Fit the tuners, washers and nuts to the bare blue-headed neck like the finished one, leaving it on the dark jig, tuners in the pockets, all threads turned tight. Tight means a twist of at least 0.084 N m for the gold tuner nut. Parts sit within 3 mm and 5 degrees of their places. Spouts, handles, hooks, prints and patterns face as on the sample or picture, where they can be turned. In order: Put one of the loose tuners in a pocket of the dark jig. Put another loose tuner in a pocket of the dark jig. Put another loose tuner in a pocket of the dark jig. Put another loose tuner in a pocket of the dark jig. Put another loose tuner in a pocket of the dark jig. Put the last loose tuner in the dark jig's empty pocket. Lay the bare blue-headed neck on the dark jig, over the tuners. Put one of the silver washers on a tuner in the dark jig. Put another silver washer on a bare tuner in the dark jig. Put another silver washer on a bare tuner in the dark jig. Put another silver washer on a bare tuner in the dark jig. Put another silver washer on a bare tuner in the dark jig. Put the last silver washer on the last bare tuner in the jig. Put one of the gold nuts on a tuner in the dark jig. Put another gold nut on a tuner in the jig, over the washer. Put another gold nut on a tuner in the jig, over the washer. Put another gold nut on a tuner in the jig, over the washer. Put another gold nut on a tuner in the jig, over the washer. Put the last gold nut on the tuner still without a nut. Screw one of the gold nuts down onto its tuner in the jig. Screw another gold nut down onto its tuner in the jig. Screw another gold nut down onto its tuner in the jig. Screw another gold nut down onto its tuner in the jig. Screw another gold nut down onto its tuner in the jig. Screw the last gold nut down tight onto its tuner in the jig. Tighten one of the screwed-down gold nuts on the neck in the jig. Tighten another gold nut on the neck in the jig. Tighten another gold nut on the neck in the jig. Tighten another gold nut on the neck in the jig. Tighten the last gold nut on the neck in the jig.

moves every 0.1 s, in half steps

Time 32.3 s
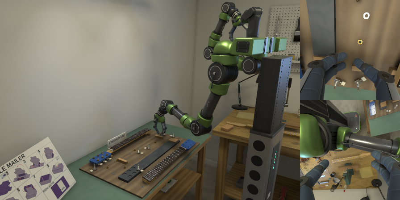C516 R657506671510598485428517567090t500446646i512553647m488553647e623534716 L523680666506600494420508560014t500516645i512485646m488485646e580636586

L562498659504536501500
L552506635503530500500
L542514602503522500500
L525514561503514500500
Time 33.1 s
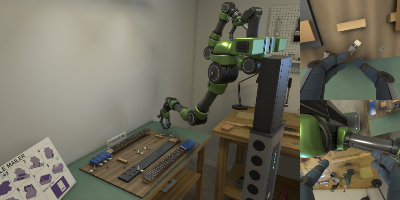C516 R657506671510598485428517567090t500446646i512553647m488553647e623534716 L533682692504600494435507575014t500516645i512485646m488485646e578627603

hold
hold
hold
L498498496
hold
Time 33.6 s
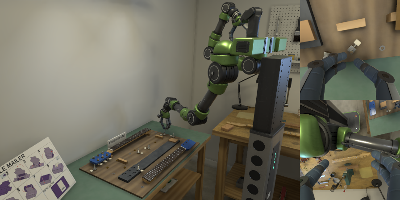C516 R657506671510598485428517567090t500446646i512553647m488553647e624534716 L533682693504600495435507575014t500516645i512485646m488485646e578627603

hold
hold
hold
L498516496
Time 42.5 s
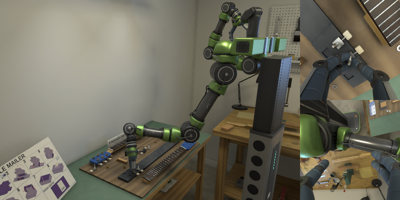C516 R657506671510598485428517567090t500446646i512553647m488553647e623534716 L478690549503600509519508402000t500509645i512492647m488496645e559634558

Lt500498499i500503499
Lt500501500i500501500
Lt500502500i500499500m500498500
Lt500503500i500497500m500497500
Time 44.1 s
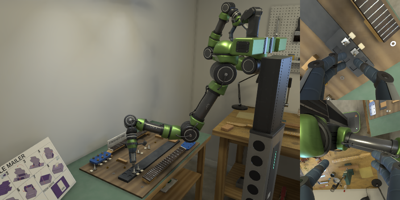C516 R657506671510598485428517567090t500446646i512553647m488553647e623534716 L478677554503600509513509401013t500516646i512485647m488485646e559634559

L508470645500550503500
L511494671500558503500
L512508680501562506500
L513514683501564506500t500501500
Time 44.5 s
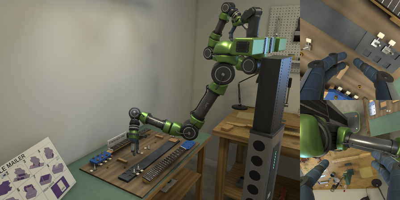C516 R657506671510598485428517567090t500446646i512553647m488553647e623534716 L479676580504600507482508402013t500516646i512485647m488485646e561634567

L513516683501564506500
L511518681502560504500
L511522664502552504500
L508530635500540503500
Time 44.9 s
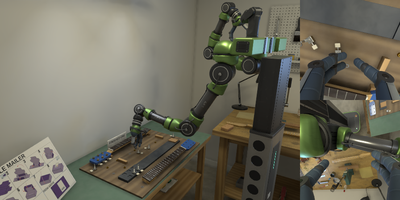C516 R657506671510598485428517567090t500446646i512553647m488553647e623534716 L480679605504600506455507411014t500516646i512485647m488485646e562633576

L507528592500526503500
L505518551
L505508521502506501500
hold
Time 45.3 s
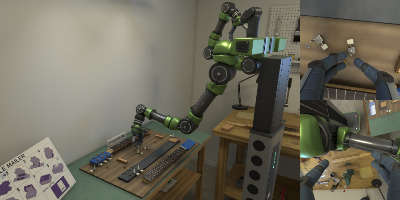C516 R657506671510598485428517567090t500446646i512553647m488553647e623534716 L481683617504600506445507417014t500516646i512485647m488485646e561631581

L501500498
hold
hold
L500514497
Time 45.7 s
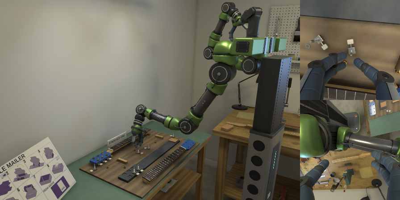C516 R657506671510598485428517567090t500446646i512553647m488553647e624534716 L481683617504600506444507417014t500516646i512485647m488485646e561631581

L500528497
L501542496
L502546497
L501540498
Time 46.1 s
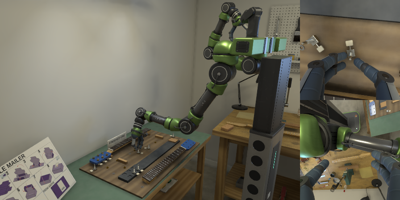C516 R657506671510598485428517567090t500446646i512553647m488553647e624534716 L481689616504600506444507417014t500516646i512485647m488485646e561631581

L501530498
L501516498
hold
hold
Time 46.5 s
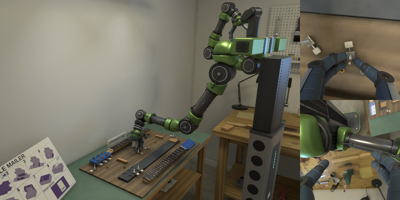C516 R657506671510598485428517567090t500446646i512553647m488553647e624534716 L481692616504600506444507417014t500516646i512485647m488485646e561631581

hold
Lt500495500i500506500m500504500
hold
Lt500495500i500506500m500504501
Lt500495500i500506500m500504501
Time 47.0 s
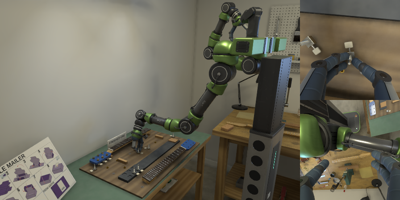C516 R657506671510598485428517567090t500446646i512553647m488553647e624534716 L481692616504600506444507417006t500512646i512490647m488488647e561631581

Lt500495500i500506500m500505500
Lt500499500i500501500m500506500
Lt500497499i500504498m500502499
Lt500494497i500506497m500503498
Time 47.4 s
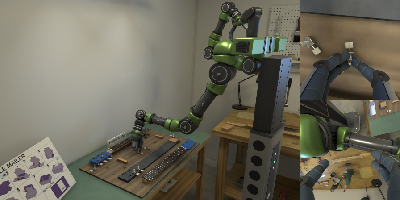C516 R657506671510598485428517567090t500446646i512553647m488553647e623534716 L481692616504600506444507417000t500510646i512492648m488493647e561631581

hold
Lt500494497i500507497m500503499
hold
Lt500495498i500508497
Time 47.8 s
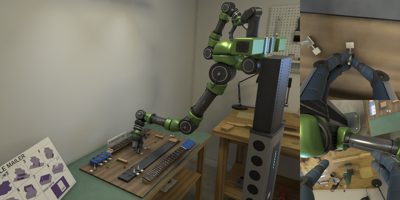C516 R657506671510598485428517567090t500446646i512553647m488553647e624534716 L481692616504600506444507417000t500508645i512492647m488496645e561631581

hold
hold
L501492498
L501482496
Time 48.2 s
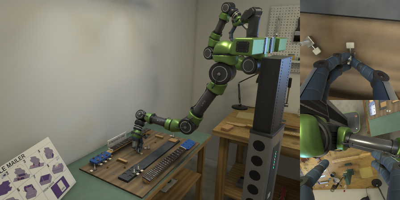C516 R657506671510598485428517567090t500446646i512553647m488553647e624534716 L481692616504600506444507417000t500508645i512492648m488496645e561631581

L497468473
L494458444501502498500
L489456400501504498500
L486456363501506496500
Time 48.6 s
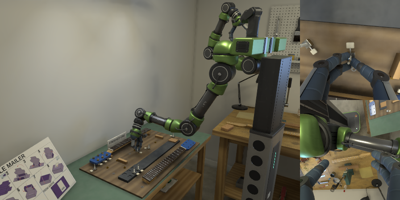C516 R657506671510598485428517567090t500446646i512553647m488553647e624534716 L479686607504600506443508418000t500508645i512492648m488496645e563633577

L484458339500508497500
L482460328500510497500
L483462324500510497500
L481464323501510496500
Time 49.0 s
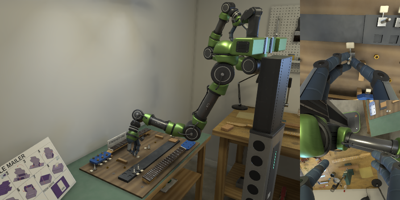C516 R657506671510598485428517567090t500446646i512553647m488553647e624534716 L476680581507600507440509421000t500508645i512492648m488496645e565635568

L481466323501510496500
L482470325501510496500
L482494331500510497500
L485524345500510497500
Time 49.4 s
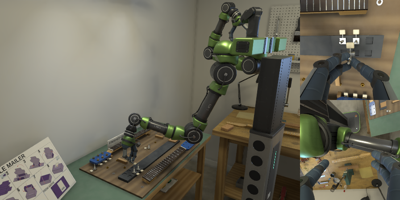C516 R657506671510598485428517567090t500446646i512553647m488553647e623534716 L473677554510599507436512424000t500508645i512492648m488496645e564636559

L490556389
L494570434498506499500
L500556473
L501534491
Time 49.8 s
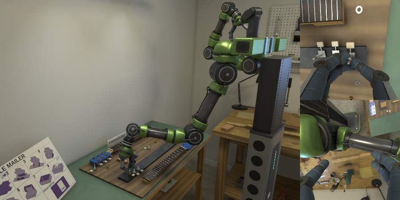C516 R657506671510598485428517567090t500446646i512553647m488553647e623534716 L472686542511599506433512426000t500508645i512492648m488496645e564636555

hold
L503502500
hold
hold
L503498500500498497500t500496499
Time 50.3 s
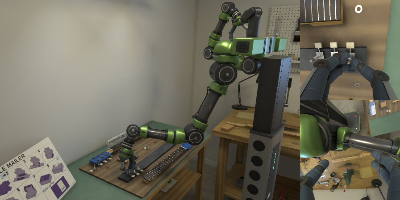C516 R657506671510598485428517567090t500446646i512553647m488553647e623534716 L472687542511599506433512426000t500508645i512492648m488496645e564636555

L502502501499498494500
L502504501499498492500
L502506501
L503508500
